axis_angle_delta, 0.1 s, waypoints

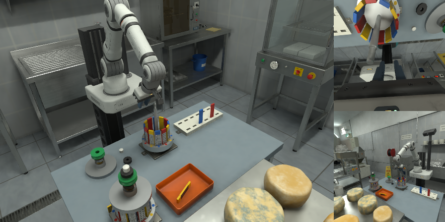R 491 -87 232, -50 3 -86, -4 -100 -1, 24. Base. Camera 1273 -574 777, -66 52 -54, 64 77 -4

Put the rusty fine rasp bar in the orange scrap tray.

position: 0.9 -1.0 -0.8; rotation: -0.03 -0.01 -1.00 10.4
base: -0.1 0.0 0.0
